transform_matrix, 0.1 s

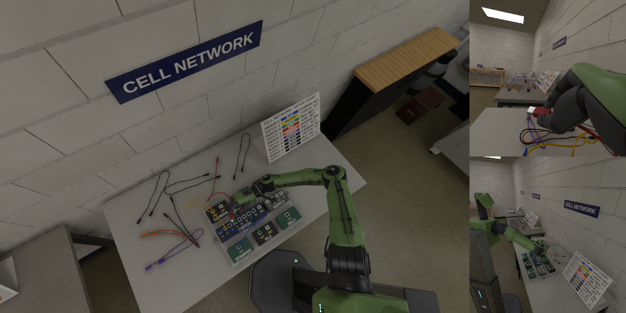R 436 -324 1063, 38 67 -64, 79 13 60, 2, tips 17 36 124, 16 61 125, 7 45 63, -10 43 56. Base. Camera 429 -131 2116, 3 -42 -91, -99 -12 2
matrix: -0.485 0.788 0.379 0.436 0.734 0.131 0.667 -0.324 0.476 0.601 -0.642 1.063; gripper: 0.002; thumb: 0.017 0.036 0.124; index: 0.016 0.061 0.125; middle: 0.007 0.045 0.063; ring: -0.010 0.043 0.056
base: 0.000 0.000 0.000

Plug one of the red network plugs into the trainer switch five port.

matrix: -0.482 0.776 0.407 0.439 0.805 0.208 0.556 -0.317 0.347 0.595 -0.725 1.051; gripper: 0.000; thumb: 0.018 0.048 0.120; index: 0.017 0.049 0.121; middle: 0.007 0.045 0.062; ring: -0.010 0.042 0.056
base: 0.000 0.000 -0.001
